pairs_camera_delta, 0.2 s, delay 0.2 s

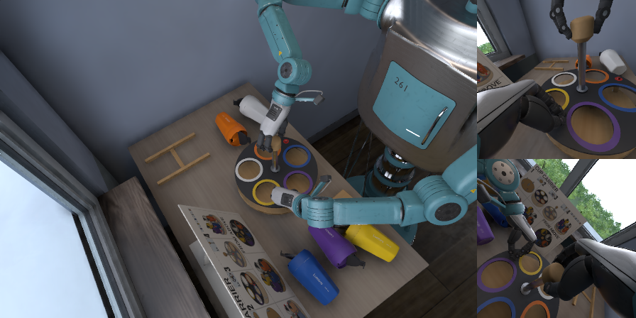R 108 -49 972, 12 54 83, -71 64 -31, 33, tips 14 23 124, 22 71 125, 4 71 124. L 153 110 1027, 23 5 97, 96 17 -24, 0, tips 14 -38 124, 22 -48 125, 5 -47 123. Base. Camera 1015, -12 -54 -83

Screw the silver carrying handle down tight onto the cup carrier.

R: position x=-3 y=+2 z=+0 rotation rx=+5.9 ry=+26.4 rz=+41.4 grip=-14 thumb thumb_x=+4 thumb_y=+33 thumb_z=-12 index index_x=-1 index_y=-23 index_z=-7 middle middle_x=+0 middle_y=-11 middle_z=-3 | L: position x=+2 y=+3 z=+3 rotation rx=-0.1 ry=+0.4 rz=-0.2 thumb thumb_x=+0 thumb_y=-4 thumb_z=-1 index index_x=+0 index_y=-2 index_z=+0 middle middle_x=-1 middle_y=-2 middle_z=+2 | base forward=+0 left=+0 turn_left=+0.0
